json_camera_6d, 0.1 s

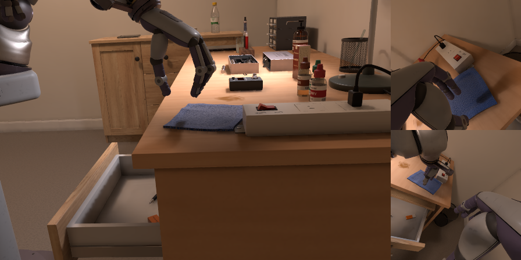R -338 -185 540, 5 95 32, 93 7 -36, 106, tips 16 -12 136, 28 115 137, 6 116 138, -18 116 134. L -27 -79 646, 5 95 32, -97 -4 26, 41, tips 17 -23 137, 25 -81 138, 5 -80 138, -14 -81 134. Camera 942, -5 -95 -32
{"right": {"position": [-0.338, -0.185, 0.540], "rotation": [0.363, -0.319, 0.876, 0.931, 0.073, -0.359], "gripper": 0.106, "thumb": [0.016, -0.012, 0.136], "index": [0.028, 0.115, 0.137], "middle": [0.006, 0.116, 0.138], "ring": [-0.018, 0.116, 0.134]}, "left": {"position": [-0.027, -0.079, 0.646], "rotation": [-0.253, 0.319, -0.913, -0.966, -0.037, 0.255], "gripper": 0.041, "thumb": [0.017, -0.023, 0.137], "index": [0.025, -0.081, 0.138], "middle": [0.005, -0.080, 0.138], "ring": [-0.014, -0.081, 0.134]}}

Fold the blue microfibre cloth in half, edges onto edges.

{"right": {"position": [-0.338, -0.185, 0.540], "rotation": [0.363, -0.319, 0.876, 0.931, 0.073, -0.359], "gripper": 0.106, "thumb": [0.016, -0.012, 0.136], "index": [0.028, 0.115, 0.137], "middle": [0.005, 0.116, 0.138], "ring": [-0.018, 0.116, 0.134]}, "left": {"position": [-0.027, -0.079, 0.647], "rotation": [-0.253, 0.321, -0.913, -0.966, -0.031, 0.257], "gripper": 0.042, "thumb": [0.017, -0.023, 0.137], "index": [0.025, -0.081, 0.138], "middle": [0.005, -0.080, 0.138], "ring": [-0.015, -0.081, 0.134]}}
